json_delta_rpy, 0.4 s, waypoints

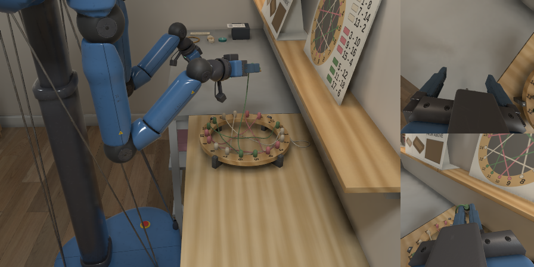R 515 -21 1085, 85 48 -22, 53 -78 34, 13. L 388 404 903, 42 20 -89, 37 -93 -3, 94. Base. Camera 215 -1175 1578, 9 84 -53, 99 -12 -2

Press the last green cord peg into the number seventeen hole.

{"right": {"position": {"x": 57.7, "y": 61.5, "z": -116.4}, "rotation": {"roll": -3.1, "pitch": 24.2, "yaw": 3.7}, "grip": 0.00}, "left": {"position": {"x": -0.3, "y": -0.1, "z": 0.2}}, "base": {"forward": -0.1, "left": 0.0, "turn_left": 0.0}}
